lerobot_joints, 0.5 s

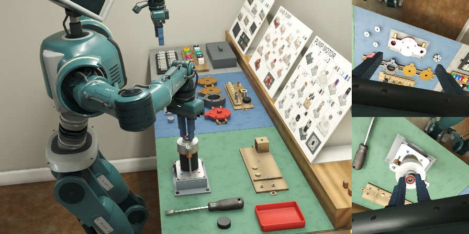R joints 113 69 -110 134 97 -86 23, 325 -251 170, 0 0 -100, -64 77 0, 21. L joints 0 116 18 120 -59 91 -146, 327 349 302, 0 0 -100, 0 100 0, 110. Torso joints 427. Base. Camera 153 -1460 845, 10 89 -45, 98 -15 -8
{"right_j1.pos": 113.3, "right_j2.pos": 68.6, "right_j3.pos": -109.6, "right_j4.pos": 133.7, "right_j5.pos": 97.4, "right_j6.pos": -85.5, "right_j7.pos": 23.5, "right_grip.pos": 19, "left_j1.pos": -0.2, "left_j2.pos": 116.4, "left_j3.pos": 17.9, "left_j4.pos": 119.8, "left_j5.pos": -58.6, "left_j6.pos": 90.9, "left_j7.pos": -145.7, "left_grip.pos": 100, "t1.pos": 426.9, "forward.pos": 0.0, "left.pos": 0.0, "turn_left.pos": 0.0}

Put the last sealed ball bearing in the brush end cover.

{"right_j1.pos": 112.5, "right_j2.pos": 68.6, "right_j3.pos": -110.0, "right_j4.pos": 133.9, "right_j5.pos": 96.5, "right_j6.pos": -84.9, "right_j7.pos": 23.7, "right_grip.pos": 32, "left_j1.pos": -0.2, "left_j2.pos": 116.5, "left_j3.pos": 17.9, "left_j4.pos": 119.7, "left_j5.pos": -58.5, "left_j6.pos": 90.9, "left_j7.pos": -145.7, "left_grip.pos": 100, "t1.pos": 426.8, "forward.pos": -0.1, "left.pos": -0.2, "turn_left.pos": 0.0}
